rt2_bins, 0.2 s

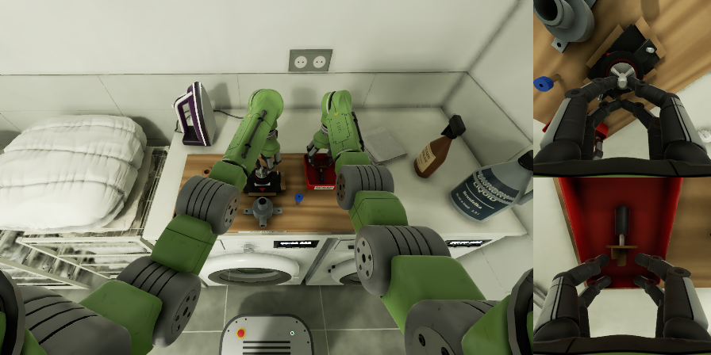R 682 -210 56, 0 0 -100, -1 100 0, 36, tips 18 -26 147, 18 26 147, -18 25 147, -18 -26 147. L 612 3 108, 0 0 -100, 71 71 0, 9, tips 18 12 146, 18 -12 146, -18 -6 144, -18 6 144. Base. Head 0 54. Camera 109 -1 744, 58 0 -82, 0 -100 0

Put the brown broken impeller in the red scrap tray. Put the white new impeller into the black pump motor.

0 128 128 128 128 128 128 183 128 128 128 128 128 128 128 128 128 128 128 128 128 128 123 128 128 128 255 128 131 129 128 123 130 128 126 129 128 130 129 128 128 128 128 128
